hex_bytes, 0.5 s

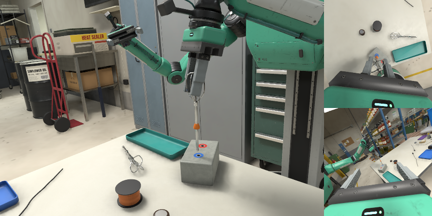R -135 -2 967, 30 7 -95, -92 27 -27, 110. L 54 115 509, -25 96 -8, -25 1 97, 30. Camera 329, -3 29 96, 100 9 0

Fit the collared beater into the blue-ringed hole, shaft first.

8008007FF8008008000007E780481E800800800FE9
